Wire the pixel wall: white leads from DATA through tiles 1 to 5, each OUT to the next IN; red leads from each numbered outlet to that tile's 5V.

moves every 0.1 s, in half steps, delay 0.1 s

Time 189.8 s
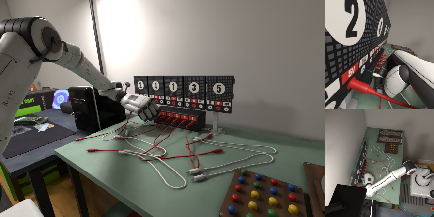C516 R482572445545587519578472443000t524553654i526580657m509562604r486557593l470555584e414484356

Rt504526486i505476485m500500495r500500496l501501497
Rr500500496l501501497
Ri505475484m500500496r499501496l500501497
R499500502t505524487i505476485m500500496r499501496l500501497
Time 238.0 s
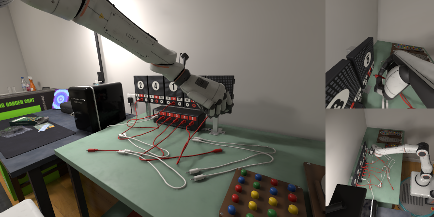C516 R546551397531586541580500440000t525553654i526580657m510564590r486561580l469559573e429463317

R499500504502502497500
R501500508
R502498511503502495500
R505498511
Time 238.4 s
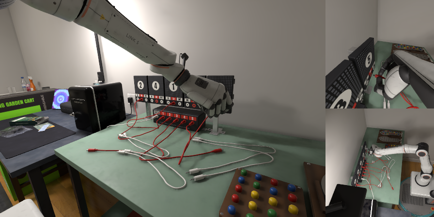C516 R546551398532585542579500439000t525553654i526580657m510564591r486561581l469559573e430463318

R503500510501502498500
R501500506
R498496503
R496496502
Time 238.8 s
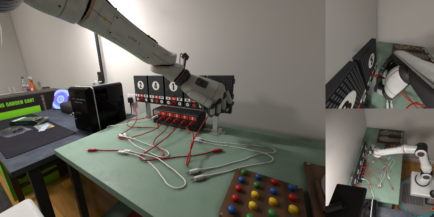C516 R547551400534584542578499438000t525553654i526580656m510564591r486561581l469559573e430464319

R496496502
hold
R499502502
R500504500
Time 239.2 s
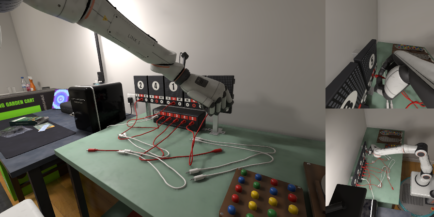C516 R547550401534584542578499438000t525553654i526580656m510564591r486561581l469559573e430464319

R502504501
hold
Rl500500501
hold
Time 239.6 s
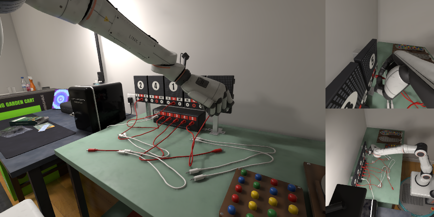C516 R548551401534584542578499438000t525553654i526580656m510564591r486561581l469559573e431464319

hold
R499500502t501506497i501494497m500500502r500499501l501500501
Rt502510495i502490495
R498500503t502514493i502487493m499500500r499500500l501500500
R499500504t503517492i503484492m500500498r499501498l500500499
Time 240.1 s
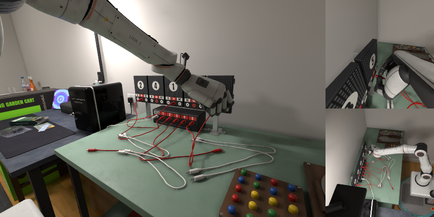C516 R548550401534584542578499438000t525553654i526579656m510563592r486560582l469559574e431464320

R501500506t503519490i504482490
R503500507t504522488i505479487m500500498r500501498l500501499
R503498510t504525486i505477485
R505496513t505527484i506475483
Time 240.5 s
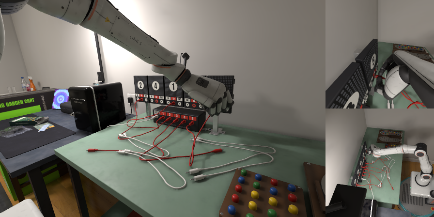C516 R548551402534584542578499438000t524553654i526579657m509563590r485561580l469559573e431464320

R505496513l501500499
R503496510m500501500
R501496508
hold
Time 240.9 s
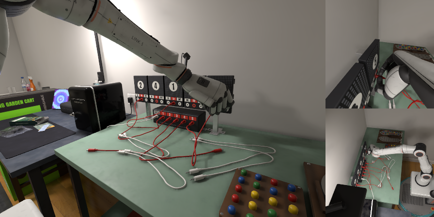C516 R549551403534584542578499438000t524554654i526579657m509564589r486561580l469559572e432465321

hold
R501496506
R499498502
R496500499
R495500497
R497500500
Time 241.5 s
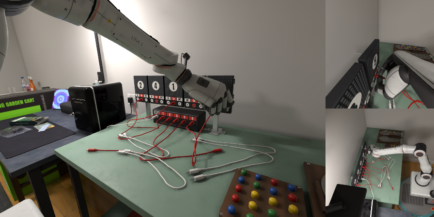C516 R549551403534584542579499438000t524554654i526579657m509564589r486561580l469559572e432465321

R500500503
hold
R499500504
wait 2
R500500503t503514493i503486492
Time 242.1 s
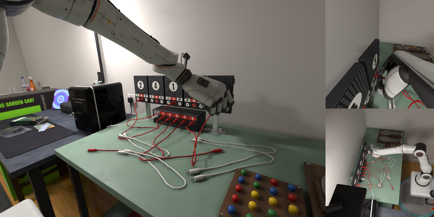C516 R549551403534584542579499438000t524554654i526579657m509564589r486561580l469559572e432465321

Rt500501500i500499500
Rt500499500i500501500
Rt500498500i499502500
Rt501497500i500503500
Rt500497500i499503500
Rt500496500i500503500
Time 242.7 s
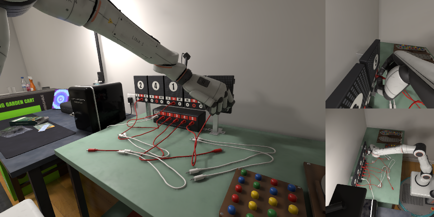C516 R549550403534584542579499438000t524552654i526581657m509564589r486561580l469559572e432465321

Rt500498500m500498506r500500504l500499502
Rm500499508r500499506l501497508
Rm500500508r500495507l501498505
Rm500500505r500497508l501498508
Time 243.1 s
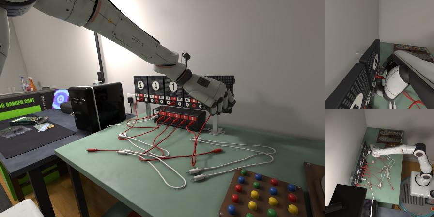C516 R550551403534584542578499438004t524549655i526584657m509563594r486560583l469558575e432465321

Rm500500503r500501505l501499506
Rm500500503r500501505
Rm500500503r500500503
R496498499m500500503l500500501
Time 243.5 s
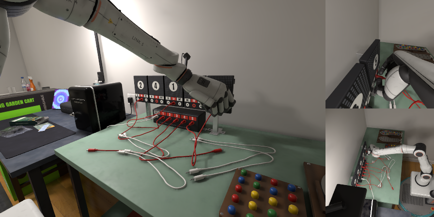C516 R550551403534584542578499438004t524549655i526584657m509563600r486559591l470556583e432465321

R493494495m500500503r500499502
R490488490m500500503
R486480482
R477476474m500499502
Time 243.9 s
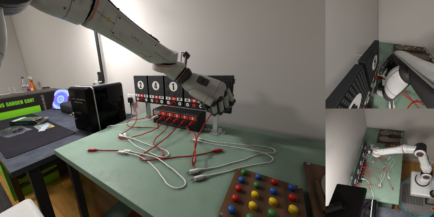C516 R549549402534584542578499438004t524549655i526584657m509563604r486557594l469556584e431464320

R466472466498496499500
R455478470498486496500
R447492482495474494500
R436510496491462491500
